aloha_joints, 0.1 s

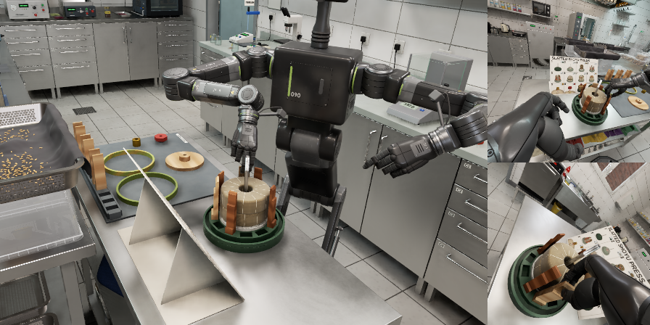R joints 78 38 -86 127 40 -79 61, 417 -63 163, 13 -9 -99, 89 46 7, 3, tips 14 38 124, 23 56 126, 6 57 125, -10 43 56, -22 42 51. L joints 81 75 -75 87 138 -71 -8, 431 318 292, -35 -62 -70, -87 49 0, 43, tips 15 -7 124, 15 -86 125, 6 -44 74, -10 -40 66, -22 -39 59. Torso joints 374. Base. Camera 1427 405 741, -81 -38 -45, -45 89 5
[1.421, 1.310, -1.302, 1.510, 2.401, -1.242, -0.146, 0.45, 0.015, -0.007, 0.124, 0.015, -0.086, 0.125, 0.006, -0.044, 0.074, -0.010, -0.040, 0.066, -0.022, -0.039, 0.059, 1.359, 0.667, -1.502, 2.209, 0.705, -1.375, 1.068, 0.04, 0.014, 0.038, 0.124, 0.023, 0.056, 0.126, 0.006, 0.057, 0.125, -0.010, 0.043, 0.056, -0.022, 0.042, 0.051, 0.374, 0.000, 0.000, 0.000]

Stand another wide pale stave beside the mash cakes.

[1.422, 1.309, -1.302, 1.510, 2.400, -1.243, -0.145, 0.44, 0.015, -0.007, 0.124, 0.015, -0.086, 0.125, 0.006, -0.044, 0.074, -0.010, -0.040, 0.066, -0.021, -0.039, 0.059, 1.357, 0.669, -1.503, 2.212, 0.704, -1.374, 1.068, 0.00, 0.014, 0.037, 0.124, 0.023, 0.055, 0.126, 0.006, 0.056, 0.125, -0.010, 0.043, 0.056, -0.022, 0.042, 0.050, 0.374, 0.000, 0.000, 0.000]
